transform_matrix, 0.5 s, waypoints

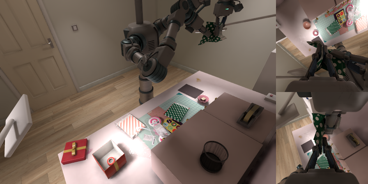R 455 -96 586, 60 51 -62, 65 -76 0, 2. L 504 -86 592, 0 0 -100, -80 -59 0, 4. Base. Camera 529 -957 817, -44 67 -60, 87 49 -9
right matrix: 0.471 0.647 0.599 0.455 0.396 -0.762 0.512 -0.096 0.788 -0.004 -0.615 0.586; gripper: 0.002
left matrix: 0.594 -0.804 -0.001 0.504 -0.804 -0.594 -0.004 -0.086 0.003 0.004 -1.000 0.592; gripper: 0.004
base: 0.000 0.000 0.000

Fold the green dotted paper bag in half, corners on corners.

right matrix: 0.478 0.647 0.594 0.441 0.400 -0.762 0.508 -0.100 0.782 -0.005 -0.624 0.578; gripper: 0.006
left matrix: 0.732 -0.682 -0.003 0.504 -0.682 -0.732 -0.003 -0.086 0.000 0.004 -1.000 0.592; gripper: 0.006
